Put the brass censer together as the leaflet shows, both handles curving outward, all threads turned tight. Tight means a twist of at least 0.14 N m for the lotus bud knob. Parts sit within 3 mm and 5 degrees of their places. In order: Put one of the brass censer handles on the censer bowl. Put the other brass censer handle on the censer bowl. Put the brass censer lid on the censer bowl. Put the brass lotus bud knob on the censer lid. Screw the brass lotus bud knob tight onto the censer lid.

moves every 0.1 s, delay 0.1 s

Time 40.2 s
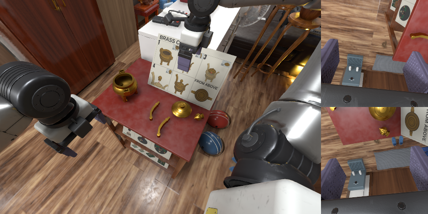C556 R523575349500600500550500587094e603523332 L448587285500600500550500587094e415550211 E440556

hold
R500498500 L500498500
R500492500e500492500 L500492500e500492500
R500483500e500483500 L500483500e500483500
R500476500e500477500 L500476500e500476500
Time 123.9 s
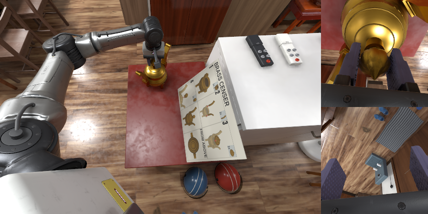C568 R606571182500600500572500431094e570519109 L491639367500600500400500509039e413594341 E544568

L500506499500545500500
L500507499500539500500
L500507499500534500500
L500507498500530500500
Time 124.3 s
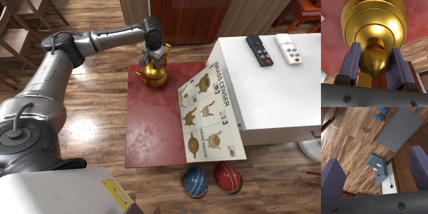C568 R606571182500600500572500431094e570519109 L491639367500600500423500564039e413593341 E544568

L500507498500527500500
L500507498500518500500
hold
hold
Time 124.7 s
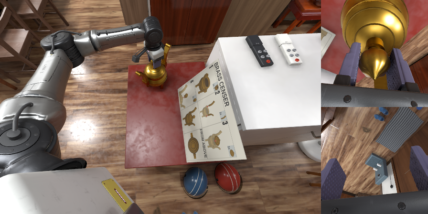C568 R606571182500600500572500431094e570519109 L491639367501600500450500587039e413592341 E544568

L499505499
L499502499500502501519
hold
L499502499500501500500
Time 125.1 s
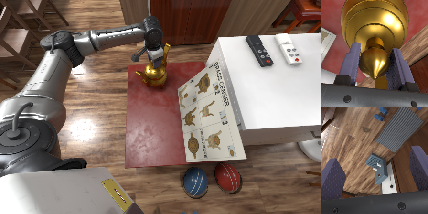C568 R606571182500600500572500431094e570519109 L491639367500600500451500587039e413592341 E544568

hold
hold
hold
L501498500
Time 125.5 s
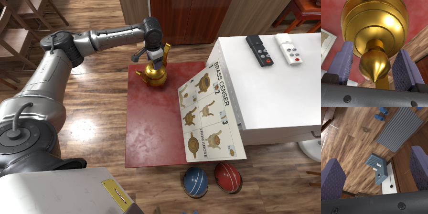C568 R606571182500600500572500431094e570519109 L490640367501600500452500588058e413592341 E544568

L500489500
L500478500
L500465500
L500458500500500500508
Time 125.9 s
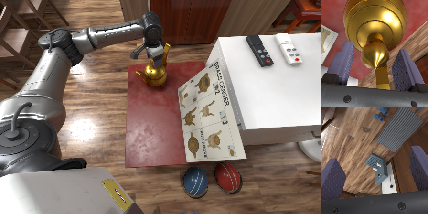C568 R606571182500600500572500431094e570519109 L491634367501600500452500588058e413591342 E544568

L501454500
L501455500500500500512
L500463500
L500472500
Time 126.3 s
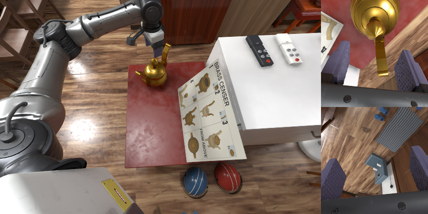C568 R606571182500600500572500431094e570519109 L491615367501600500452500588070e413585343 E544568

L500486500
L500495500
L500500500
hold
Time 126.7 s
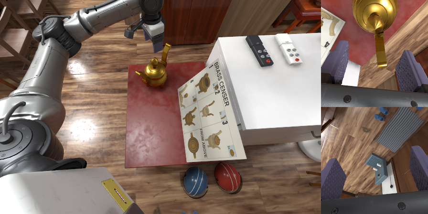C568 R606571182500600500572500431094e570519109 L491610367501600500452500588070e414583344 E544568

hold
hold
hold
hold
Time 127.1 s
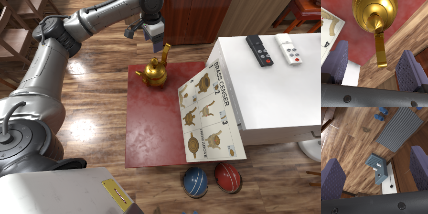C568 R606571182500600500572500431094e570519109 L491610367501600500452500588070e414583344 E544568

hold
hold
hold
hold
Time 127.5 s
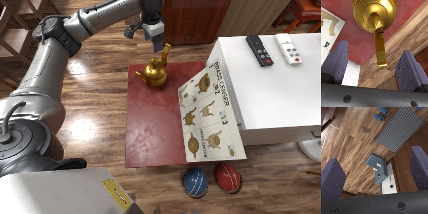C568 R606571182500600500572500431094e570519109 L491610367501600500452500588070e414583344 E544568

done
